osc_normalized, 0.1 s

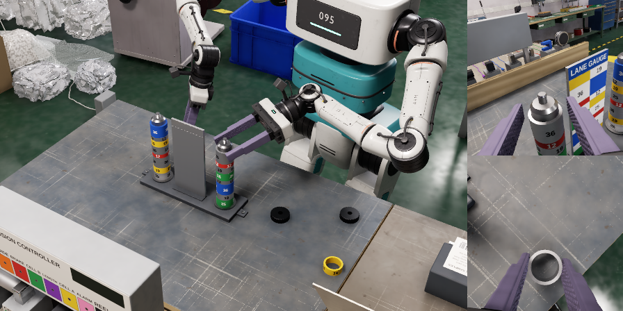R 364 -323 39, 20 -17 -97, -65 -76 0, 46. L 504 -21 202, 88 -34 -33, -36 -93 0, 63. Base. Camera 1425 889 1187, -57 -54 -62, -69 72 1

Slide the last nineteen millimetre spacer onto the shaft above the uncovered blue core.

[0.053, 0.011, 0.115, 0.001, -0.002, 0.050, 0.36, -0.069, 0.045, -0.028, 0.004, 0.013, 0.014, 0.02, 0.000, 0.000, 0.000]
